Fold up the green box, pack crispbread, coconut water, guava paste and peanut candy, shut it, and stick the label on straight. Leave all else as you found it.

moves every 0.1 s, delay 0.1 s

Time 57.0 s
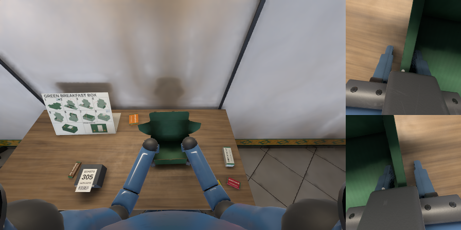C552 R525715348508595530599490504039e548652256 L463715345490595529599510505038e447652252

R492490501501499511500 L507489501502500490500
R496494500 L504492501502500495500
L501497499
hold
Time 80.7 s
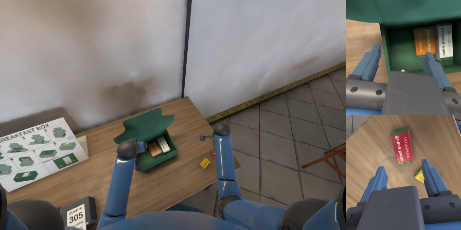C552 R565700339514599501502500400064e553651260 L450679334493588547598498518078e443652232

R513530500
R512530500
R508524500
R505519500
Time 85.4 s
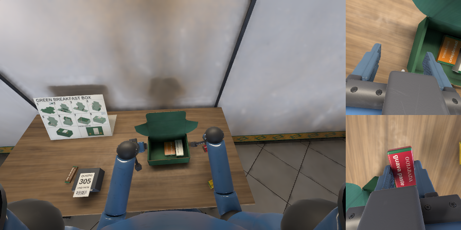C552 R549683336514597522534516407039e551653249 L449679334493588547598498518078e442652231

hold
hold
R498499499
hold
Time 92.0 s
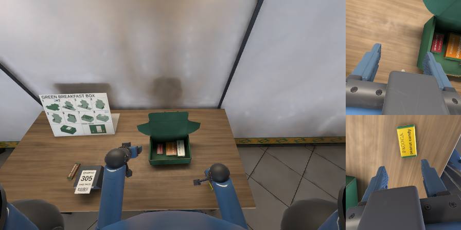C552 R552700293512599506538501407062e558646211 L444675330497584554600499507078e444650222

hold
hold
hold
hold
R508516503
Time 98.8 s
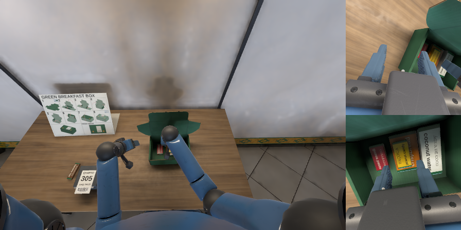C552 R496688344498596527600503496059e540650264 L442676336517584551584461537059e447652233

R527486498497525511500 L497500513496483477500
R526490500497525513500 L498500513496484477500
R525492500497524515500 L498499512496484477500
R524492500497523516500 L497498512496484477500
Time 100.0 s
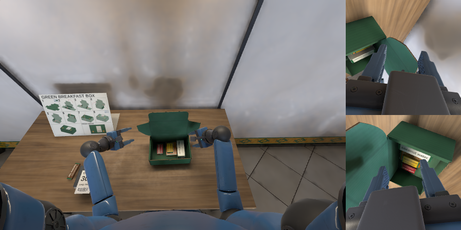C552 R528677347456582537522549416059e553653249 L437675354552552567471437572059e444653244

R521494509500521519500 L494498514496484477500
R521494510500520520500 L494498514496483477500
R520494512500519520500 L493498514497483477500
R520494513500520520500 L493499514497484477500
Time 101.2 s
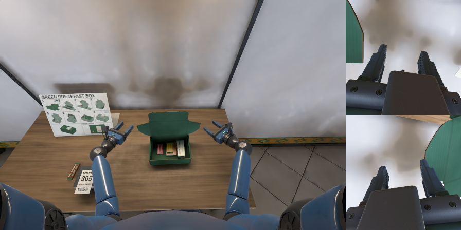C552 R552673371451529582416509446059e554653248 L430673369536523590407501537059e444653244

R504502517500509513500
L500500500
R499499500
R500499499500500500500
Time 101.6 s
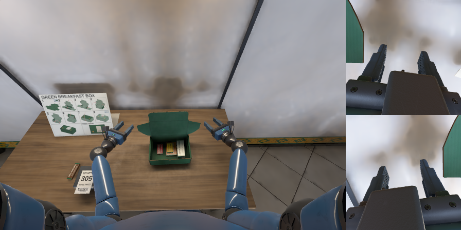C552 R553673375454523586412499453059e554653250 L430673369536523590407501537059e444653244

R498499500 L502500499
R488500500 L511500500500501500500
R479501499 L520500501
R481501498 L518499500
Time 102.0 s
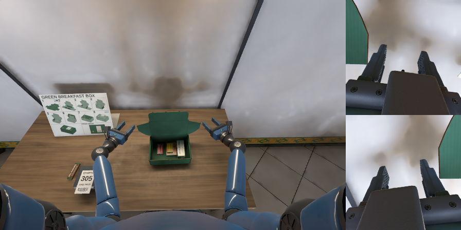C552 R549673375454523586412499453059e554653248 L435674369537523590407501537059e445653243

R488500497 L512499498
R494499493 L506499494
R497499488 L503499489
R496499484500497501500 L505499484500502500500
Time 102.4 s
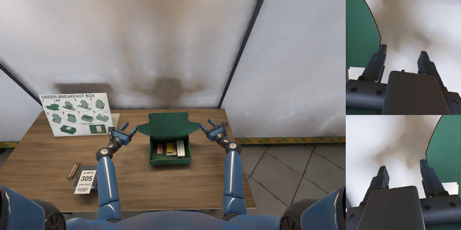C552 R546673372455524586411499453058e553653244 L438673366536523590407501537058e446653239

R493499482500495501500 L508499482500505500500
R489499484500490500500 L513500485500511499500
R486499488500485501500 L516499489500515499500
R485500490500483501500 L516500492499517499500
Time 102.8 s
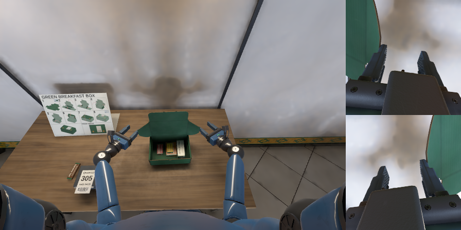C552 R542673366443523579419499441058e552653244 L442673360549523584413501550058e447653239

R485500491500482501500 L516501493500517499500
R486500493500483501500 L514500495500516500500
R487499496500485500500 L513499496500515500500
R487499496500486500500 L513499497500514500500
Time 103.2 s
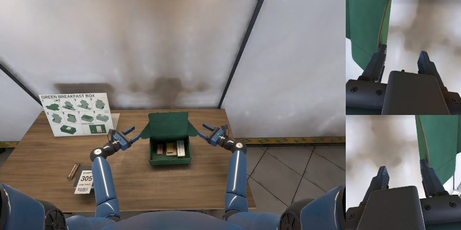C552 R536673362425523562436498423059e555653250 L448673357568523570428502569059e444653244

R487499496500486501500 L514499498500514499500
R487499497500486501500 L513499498500514499500
R488500497500487500500 L512500498500513500500
R493500498500492500500 L507500499500508500500
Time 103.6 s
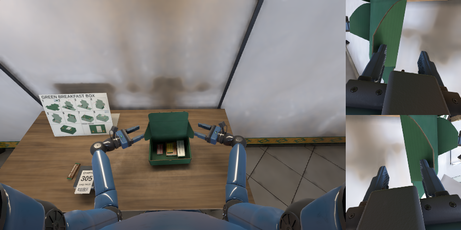C552 R531673361414522545453498412059e557651258 L454673356581522554444502583059e440652252

hold
hold
R493499500500495500500 L507499500500505500500
R486499500500489500500 L513499501500511500500
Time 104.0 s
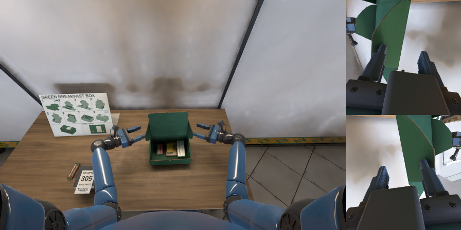C552 R529673361411522541458498409059e558651262 L456673357584522550448502586059e439652255

R484500501500486500500 L515500502500513500500
R485500501500486500500 L515500502500513499500
R486500500500486500500 L515500502500513499500
R486500500500487500500 L515500501500513500500
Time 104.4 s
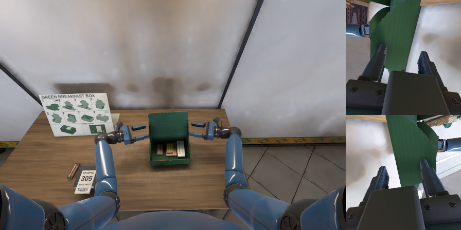C552 R522673361404521521479498402059e560648272 L462673357592521532467503594059e437650264

R486500501500487500500 L513500502500514500500
R487500503500487500500 L512500503500514500500
R487500503500486500500 L512500505500513500500
R488500503500487500487 L512500505500512500487
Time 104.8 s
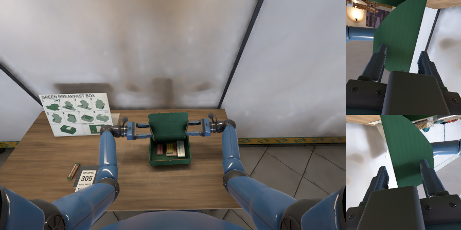C552 R517673362402521500499498400059e560643285 L468673359597521511488502599059e434646277

R489500501500493500500 L511500503500507500500
R490500500500498500475 L510500500500502501475
R490499499 L510500499
R491499500500501500467 L509499501500500500464
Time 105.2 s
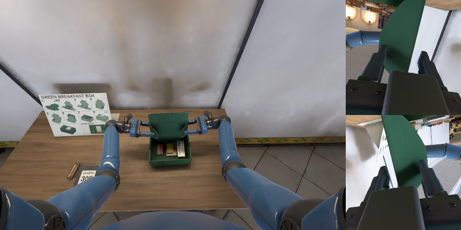C552 R512673362402520493507498400042e559640289 L472673359598521505495503600048e435644281

R492500502 L508500504
R493501505500500499490 L506500506500499500490
R494501506500500499490 L505501505500499500490
R495500505500500500482 L504500505500500500490
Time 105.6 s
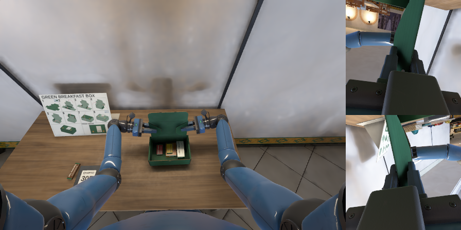C552 R509673364402521493506498400014e558640291 L475673361598521505494503600023e435643282

R496500504 L503500505500500500477
R497500506 L503500505
L502500503
hold
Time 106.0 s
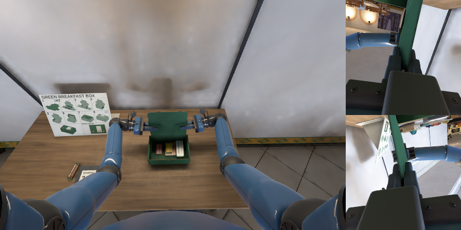C552 R508673365403521491509497400009e558638294 L476673363598521504495503600013e435642285

hold
L501500501
hold
hold
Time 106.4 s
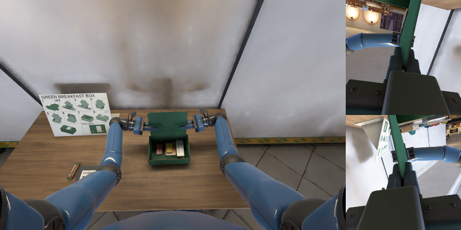C552 R508673365403521490510497401009e558637295 L476673363598521502497503600010e435642286

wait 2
R499500501500504500540 L501500500500497500540
R500500500500504500540 L501500498500497500540
R502500498500504500540 L499500496500496500540
R504500496500504500540 L496500495500496500540
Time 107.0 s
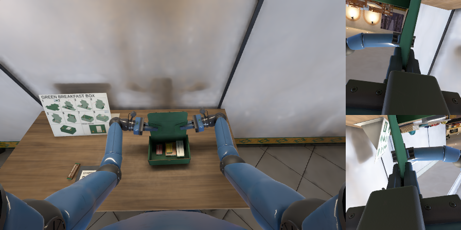C552 R508673364403521490510497401012e558638293 L476673362598521502497502600011e435642284

R507499496500504500540 L493500495500497500540
R509500496500503500533 L491500494500498500533
R512500497 L488500495
R517500498 L484500497
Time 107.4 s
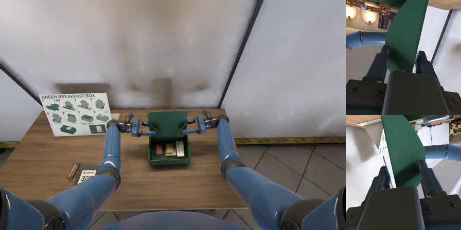C552 R512673363402521493506498400059e559640290 L472673360598521505494502600054e434644281

R529499502501500500500 L471500498
R537495506503500498511 L461501496502501501460
R531483515508502493500 L469506490509506506460
R518471524514504489500 L483511484516511510460
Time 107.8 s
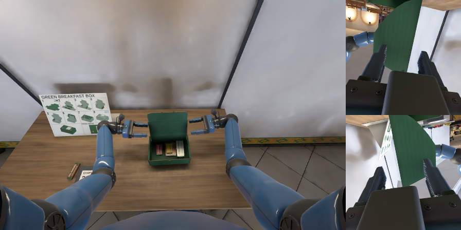C552 R526670366403526496505503400070e564639291 L458675357597524503498496600056e429642282

R509462529517505486500 L493513483519514512460
R503458530519507484500 L498513484520515513460
R499456528519510483500 L500512487520516514473
R498456526519512484500 L500511489520516514500
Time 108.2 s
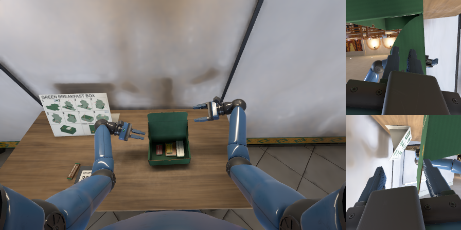C552 R528652379413546517498531405070e563639292 L456680350590544492523469592003e431644280

R495457522518514486500 L501510491520516513500
R493460518517517488500 L501510491520516513500
R489465514516519490500 L501509491521516512500
R484471510516521492500 L501508491521516511500
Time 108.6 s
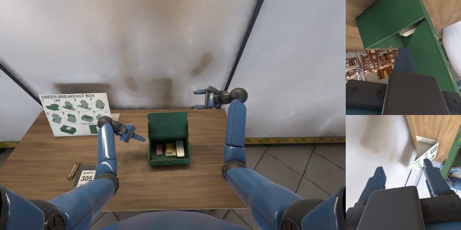C552 R525634387432553550484556419070e557641288 L457685346576564489552450570000e435646276

R478477503516522493500 L501508492520517511500
R473482496516521493500 L502508492520517512500
R467486489517520493500 L503508491520517512500
R464489482519518492500 L503507490520517511500
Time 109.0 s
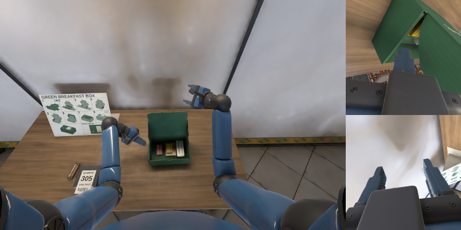C552 R513626386459543580469576443070e548647275 L458689343561579493576445536000e439649269

R465490477520515490500 L502506490519516512500
R467490476519513487500 L503506491518515512500
R469492478519511485500 L502504495511510507500
R471495481519509483500
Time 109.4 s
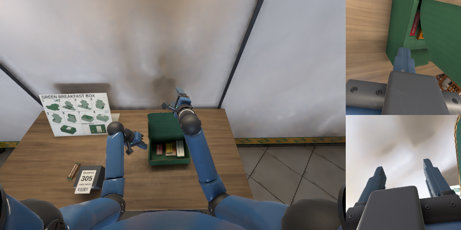C552 R498621376483521596476594475070e543651261 L458691339547588503588453505000e442651260

R471500484518508481500 L500500501500500500500
R471501486517506481500
R481501490512503487500
hold
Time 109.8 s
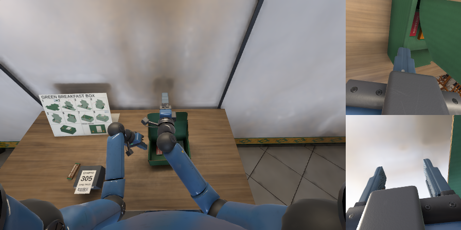C552 R487622369494500600500600500070e541651256 L459691339547588503588453505000e443651259

hold
hold
hold
hold
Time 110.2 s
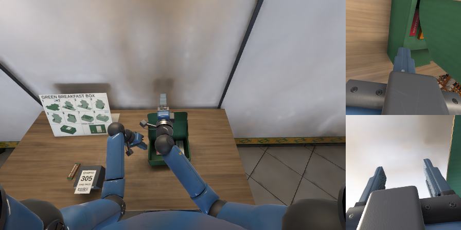C552 R487622369494500600500600500070e541651256 L458691339547588503588453505000e442651259

R498504500 L501506500
R497508500 L503513501
R498510500 L506516500
R498510501 L506514500
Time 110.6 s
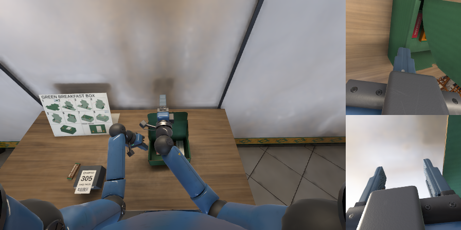C552 R486625369494500600500600500070e541651256 L460696339547588502588453505000e443651259

R499510500 L504509500
R500510498
R500506494
R500504489
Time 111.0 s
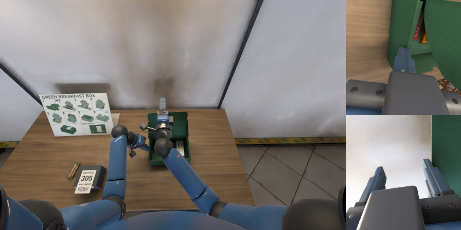C552 R486628369494499600500600501069e542652255 L461697340547588503588453505000e443651259

R501506480499500500500
R501511473
R501520469
R501530470498500500500
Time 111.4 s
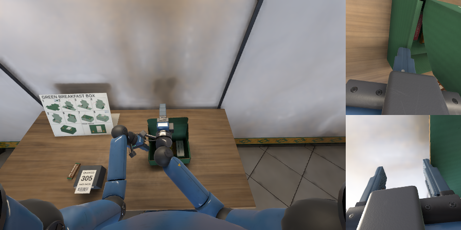C552 R486630357494498600500600502067e548653249 L461697340547588503588453505000e443651260

R501542478493499500500
R500548489488499499500
R500532499486500499500
R500517504485500499500
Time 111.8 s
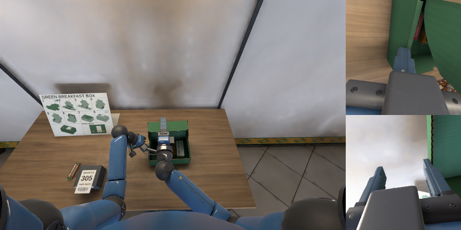C552 R487645350494512599501599488070e553653244 L461697340547588503588453505000e443651259

R500510505484500500500
R500509505484500499500
R500509505484500499500
R500509505484500499500 L500503500500500501500
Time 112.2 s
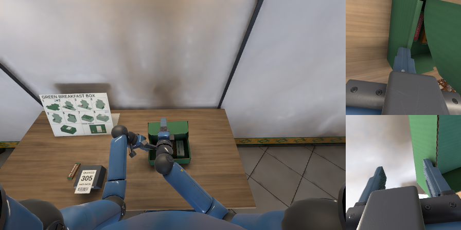C552 R487649352494535593502594465070e548653248 L461697340547588503588453505000e443651259

R500509505485500499500
R500509504485501499500
R500509504483501499500
R500509504482500499500
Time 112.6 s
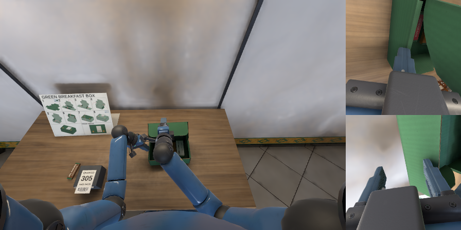C552 R486653353495557582503582443070e542652255 L461697340547588503588453505000e443651259

R500510504482500499500
R500510504482500499500
R500509504482500499500
R500509503482500499500
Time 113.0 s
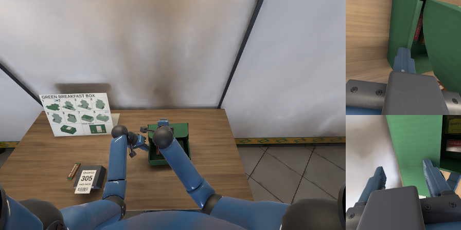C552 R486657354496578563505563423070e535649264 L461697340547588503588453505000e443651259

R500509503482500499500
R500510501482501499500
R501516490484501499500
R502522479487500500500
